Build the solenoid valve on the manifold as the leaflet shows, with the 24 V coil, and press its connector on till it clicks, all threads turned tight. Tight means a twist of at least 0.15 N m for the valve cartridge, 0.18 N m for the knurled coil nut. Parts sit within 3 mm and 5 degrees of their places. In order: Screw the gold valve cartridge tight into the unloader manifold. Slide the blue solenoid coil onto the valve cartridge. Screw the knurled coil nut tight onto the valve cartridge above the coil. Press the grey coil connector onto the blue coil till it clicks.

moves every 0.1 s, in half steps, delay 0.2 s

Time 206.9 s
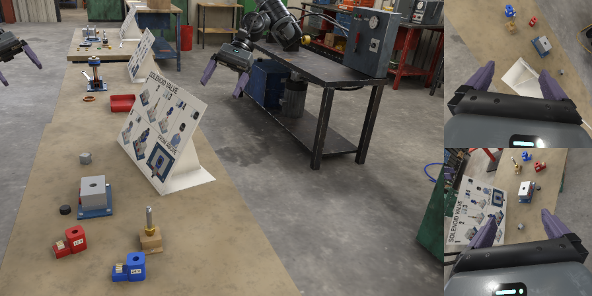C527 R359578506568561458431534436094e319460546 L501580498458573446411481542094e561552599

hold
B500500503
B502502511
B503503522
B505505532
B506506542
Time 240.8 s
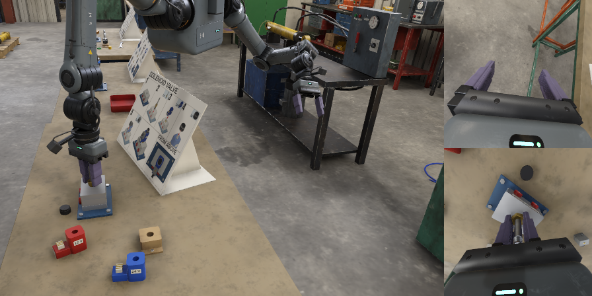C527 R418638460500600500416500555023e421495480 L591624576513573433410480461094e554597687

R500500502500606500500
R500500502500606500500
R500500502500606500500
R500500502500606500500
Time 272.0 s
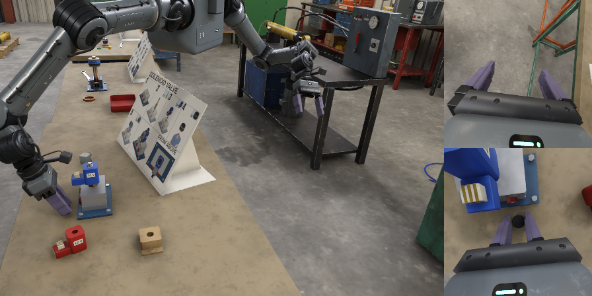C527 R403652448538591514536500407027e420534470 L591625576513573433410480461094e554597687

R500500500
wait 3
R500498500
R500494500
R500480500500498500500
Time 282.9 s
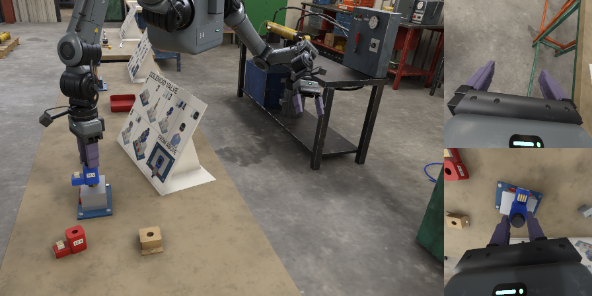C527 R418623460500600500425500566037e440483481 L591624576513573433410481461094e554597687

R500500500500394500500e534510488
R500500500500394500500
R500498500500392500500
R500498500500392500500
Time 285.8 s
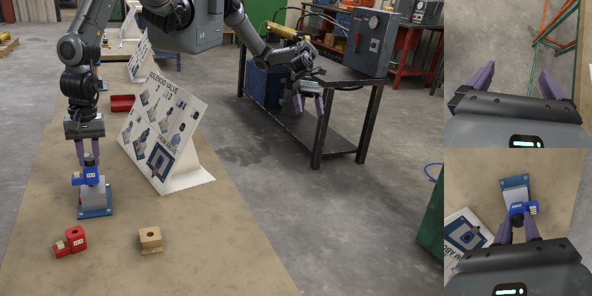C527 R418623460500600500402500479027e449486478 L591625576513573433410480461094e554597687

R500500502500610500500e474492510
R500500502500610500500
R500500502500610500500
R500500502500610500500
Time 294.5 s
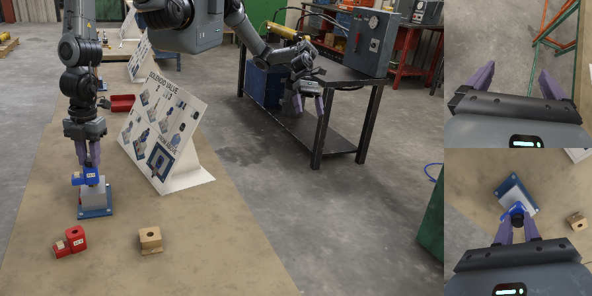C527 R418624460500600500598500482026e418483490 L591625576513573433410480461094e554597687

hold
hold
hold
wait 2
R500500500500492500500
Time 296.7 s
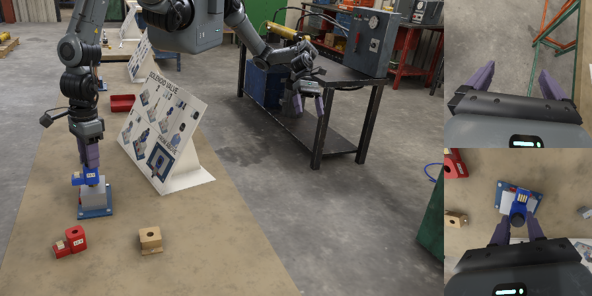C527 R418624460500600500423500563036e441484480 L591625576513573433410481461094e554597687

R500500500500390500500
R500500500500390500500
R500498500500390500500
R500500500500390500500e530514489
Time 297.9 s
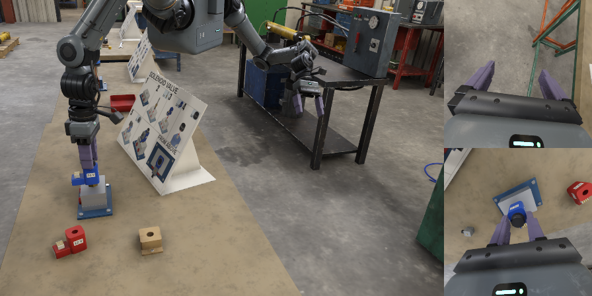C527 R418624460499600500511500401036e459491474 L591625576513573433410481461094e554597687

hold
hold
hold
hold
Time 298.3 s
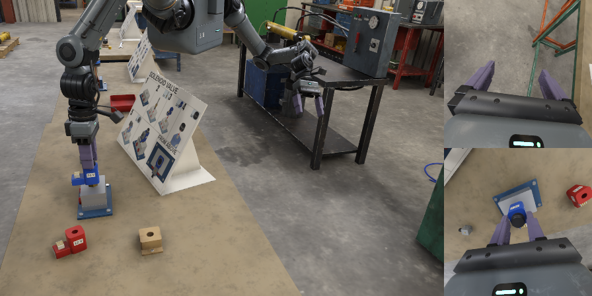C527 R418624460500600500512500401032e459491474 L591625576513573433410481461094e554597687

hold
R500500500500508500500
R500500500500548500500
R498500500500588500500e481488507
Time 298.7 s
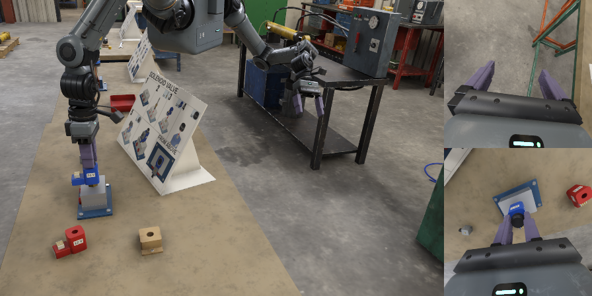C527 R418624460500600500512500401027e459491474 L591625576513573433410481461094e554597687

R498500500500606500500
R498500500500610500500
R500500500500610500500
R500500500500610500500e476488510
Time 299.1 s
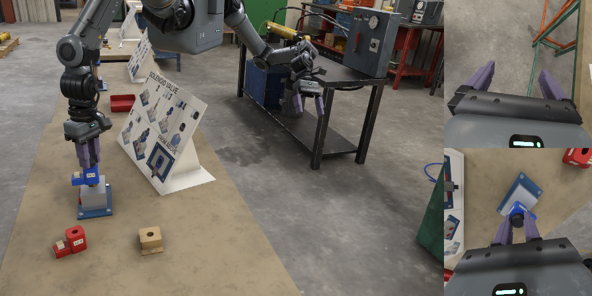C527 R418624460500600500449500414027e455489475 L591624576513573433410480461094e554597687

R500500502500610500500
R500500502500610500500
R500500502500610500500
R500500502500610500500e474490510
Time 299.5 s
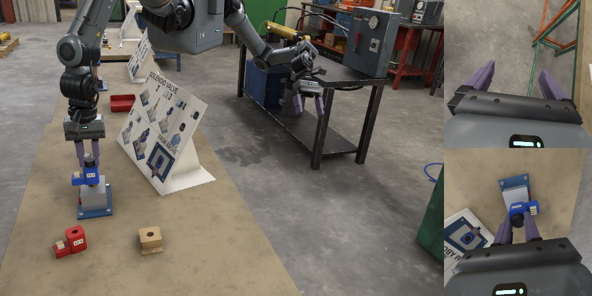C527 R418624460500600500402500480027e449486477 L591624576513573433410480461094e554598687

R500500502500610500500
R500500502500610500500
R500500502500610500500
R500500502500610500500
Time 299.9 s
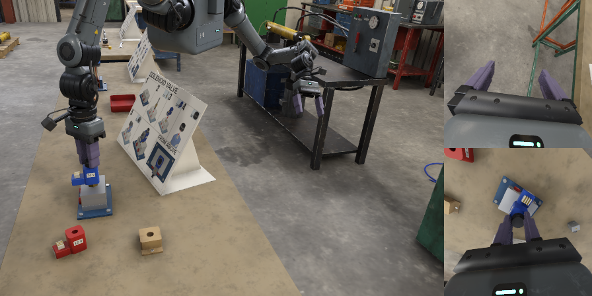C527 R418624460500600500414500551027e442484480 L591624576513573433410480461094e554597687

R500500502500610500500e474496510
R502500501500610500500
R502500500500610500500
R502500500500610500500
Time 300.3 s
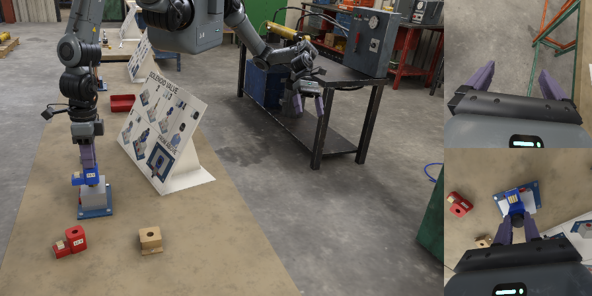C527 R418624460500600500491500600027e435483483 L591624576513573433410480461094e554597687

R502500500498610500500
R502500500498610500500e472500513
R500500500500610500500
R500500500498610500500
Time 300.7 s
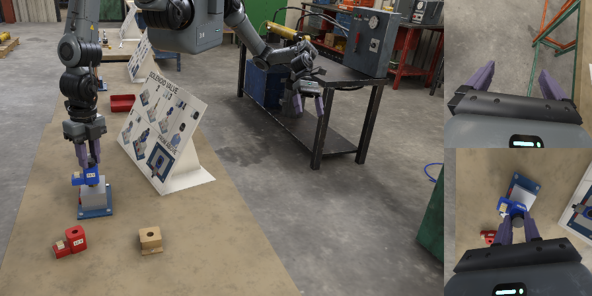C527 R418624460500600500560500580027e427482486 L591625576513573433410480461094e554597687

R500500500498610500500
R500500500500602500500e476504512
R500500500500564500500
R500500500500524500500
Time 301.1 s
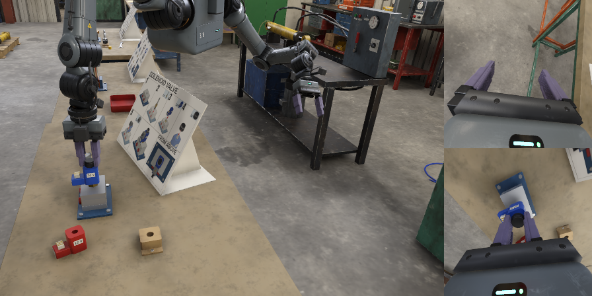C527 R418624460500600500600500500027e421483489 L591625576513573433410480461094e554597687

hold
hold
R500500500500498500510
R500500500500498500509
hold
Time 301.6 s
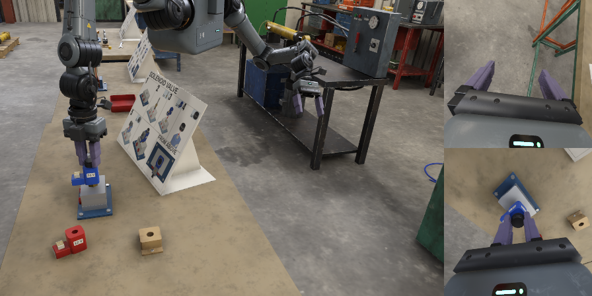C527 R418624460500600500598500480027e419483490 L591625576513573433410481461094e554597687

hold
hold
hold
R500500500500494500500
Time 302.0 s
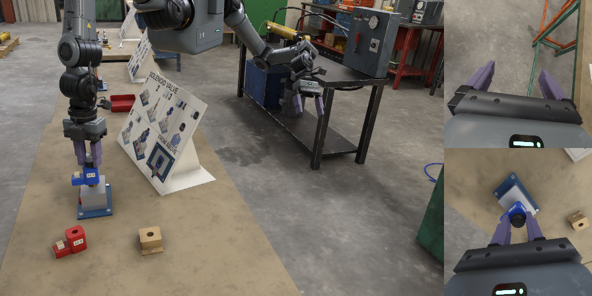C527 R418624460500600500598500481036e419483490 L591625576513573433410481461094e554597687

R500500500500458500500
R500500500500420500500
R500500500500402500500
R500500500500398500500
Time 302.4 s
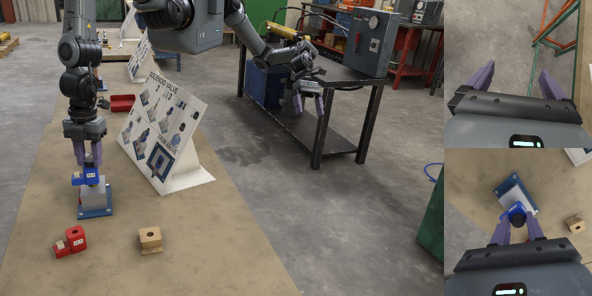C527 R418624460500600500600500495036e420483489 L591625576513573433410480461094e554597687

R500500500500398500500e533498484
R502500500500398500500
R500500498500398500500
R500500500500400500500
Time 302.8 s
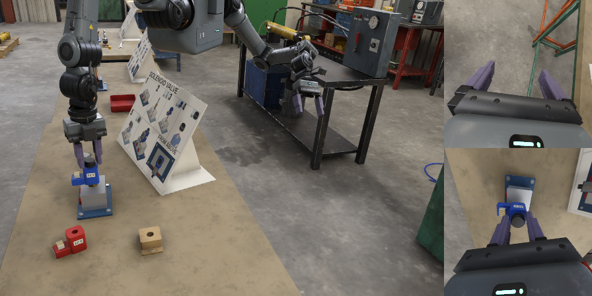C527 R418624460500600500576500565036e426482486 L591625576513573433410481461094e554597687

R500500500500398500500
R500500500500398500500e534502486
R500500500500398500500
R500500500500398500500
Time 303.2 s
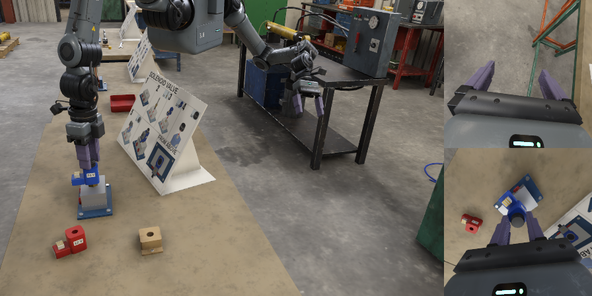C527 R418624460500600500509500600036e432483484 L591625576513573433410481461094e554597687

R500500500500398500500
R500500500500398500500
R500500500500398500500e532508488
R500500500500400500500
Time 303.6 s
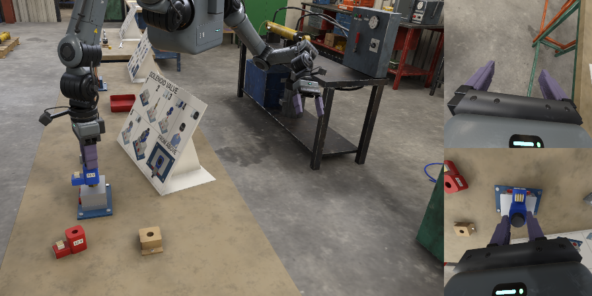C527 R418624460500600500437500577036e439483481 L591625576513573433410481461094e554597687

R500500500500400500500
R500498500500398500500
R500500500500398500500e530512489
R500500500500400500500
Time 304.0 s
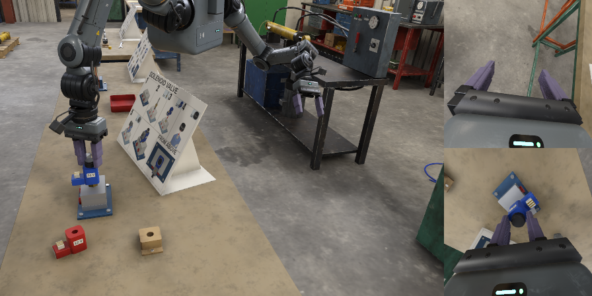C527 R418624460499600500401499512036e445485479 L591625576513573433410481461094e554597687

R500500500502398500500
R500500500502398500500
R500500498500398500500e528516487
R500500498500398498500
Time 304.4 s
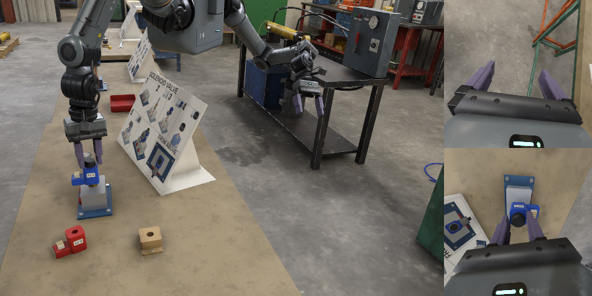C527 R418624460500600500421500438036e451487476 L591625576513573433410481461094e554598687

R500500500500398500500
R500500502500406500500
R500500500500442500500
R500500498500480500500
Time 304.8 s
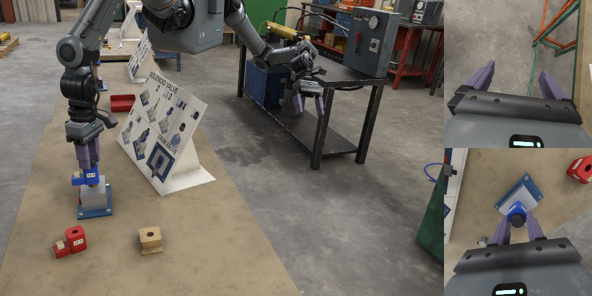C527 R418624460500600500487500401036e457490474 L591625576513573433410481461094e554597687

R500500500
R500500502500500500464
hold
hold
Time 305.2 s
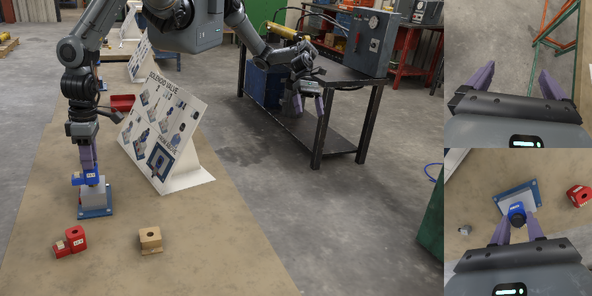C527 R418624460500600500513500401036e459491474 L591625576513573433410480461094e554597687

hold
hold
hold
R500500500500508500500e504504499
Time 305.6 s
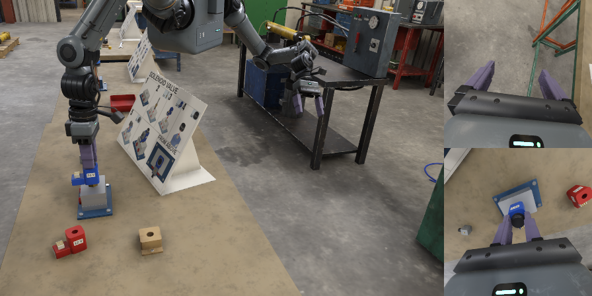C527 R418624460500600500513500401027e459491474 L591625576513573433410480461094e554597687

R500500500500548500500e495498503
R500500500500588500500
R498500500500606500500
R498500500500610500500
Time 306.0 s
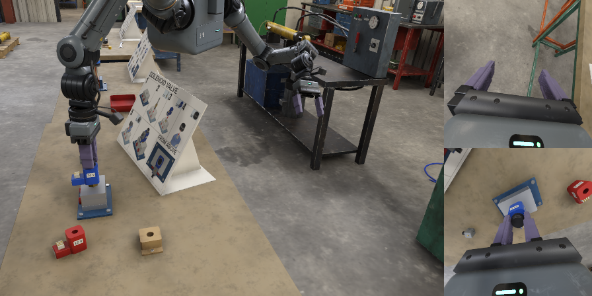C527 R418624460500600500497500400027e458491474 L591625576513573433410481461094e554597687

R498500500500610500500e473486508
R500500500500610500500
R500500502500610500500
R500500502500610500500
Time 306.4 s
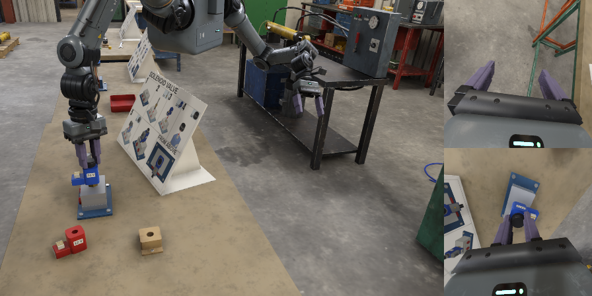C527 R418624460500600500425500433027e452488476 L591624576513573433410480461094e554597687

R500500502500610500500e474490510
R500500502498610500500
R500500502498610500500
R500500502500610500500
